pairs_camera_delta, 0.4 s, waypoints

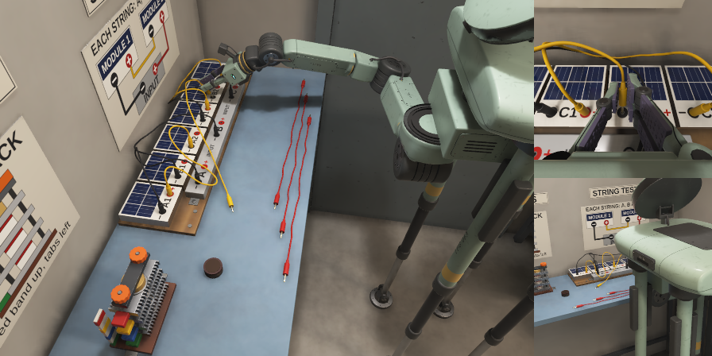R -187 -290 1256, -80 29 52, 17 -73 67, 11. Camera 806, -1 -68 -74

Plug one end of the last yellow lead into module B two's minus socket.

position x=+5 y=+2 z=+0 rotation rx=-0.7 ry=+2.9 rz=-2.1 grip=-3
